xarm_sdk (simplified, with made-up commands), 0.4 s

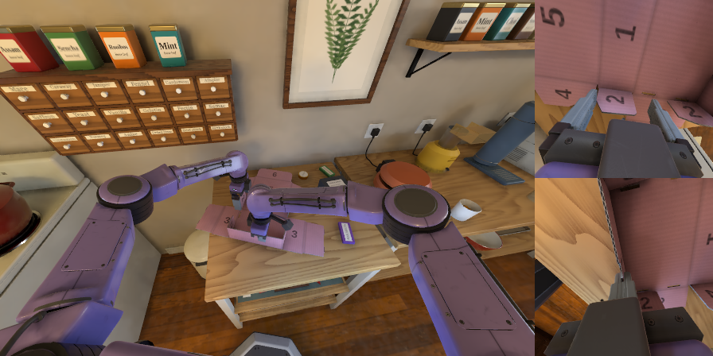R 447 72 61, -2 0 -100, 100 -9 -2, 3. L 620 191 54, 1 0 -100, -100 10 -1, 91. Base. Camera 129 10 662, 72 10 -69, 13 -99 0
right.set_servo_cartesian([446.5, 71.5, 60.9, -179.0, 0.4, 84.6])
right.set_gripper_position(24)
left.set_servo_cartesian([620.3, 190.5, 53.8, -179.7, 0.0, -95.7])
left.set_gripper_position(823)
base.move(0.0, 0.0, 0.0)

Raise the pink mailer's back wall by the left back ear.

right.set_servo_cartesian([446.4, 71.3, 49.8, -178.3, 0.1, 84.5])
right.set_gripper_position(0)
left.set_servo_cartesian([598.5, 193.5, 78.3, -183.8, -0.1, -95.6])
left.set_gripper_position(815)
